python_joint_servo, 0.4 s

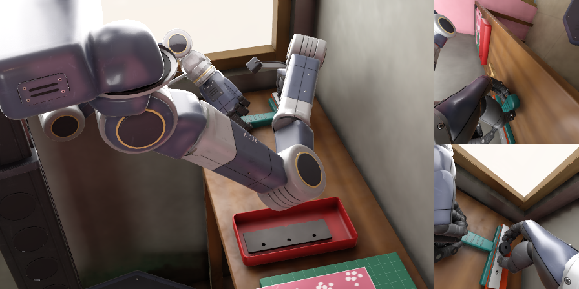R joints 7 52 -63 72 56 -64 -19, 506 93 849, 1 -1 -100, 36 93 -1, 35, tips 15 22 124, 24 71 125, 7 72 126, -10 41 65, -22 40 59. L joints -9 -11 10 117 39 -76 -111, 399 115 822, 65 2 -76, 10 99 11, 26, tips 15 -25 124, 23 -67 125, 6 -66 125, -10 -43 56, -22 -42 51. Torso joints 572. Base. Camera -40 -807 1638, 28 70 -66, 92 -40 -3
right.servo_j([0.126, 0.904, -1.102, 1.261, 0.975, -1.109, -0.334])
right.gripper.move(0.035)
right.move_thumb(0.015, 0.022, 0.124)
right.move_index(0.024, 0.071, 0.125)
right.move_middle(0.007, 0.072, 0.126)
right.move_ring(-0.010, 0.041, 0.065)
right.move_little(-0.022, 0.040, 0.059)
left.servo_j([-0.155, -0.195, 0.174, 2.041, 0.677, -1.318, -1.945])
left.gripper.move(0.026)
left.move_thumb(0.015, -0.025, 0.124)
left.move_index(0.023, -0.067, 0.125)
left.move_middle(0.006, -0.066, 0.125)
left.move_ring(-0.010, -0.043, 0.056)
left.move_little(-0.022, -0.042, 0.051)
torso.move(0.572)
base.move(0.000, 0.000, 0.000)

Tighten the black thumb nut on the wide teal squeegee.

right.servo_j([0.056, 0.992, -1.046, 1.043, 1.295, -1.219, -0.878])
right.move_little(-0.021, 0.040, 0.058)
left.servo_j([-0.156, -0.196, 0.173, 2.044, 0.673, -1.317, -1.942])
left.gripper.move(0.012)
left.move_thumb(0.019, -0.059, 0.111)
left.move_index(0.021, -0.050, 0.120)
left.move_middle(0.005, -0.049, 0.118)
left.move_little(-0.021, -0.041, 0.051)
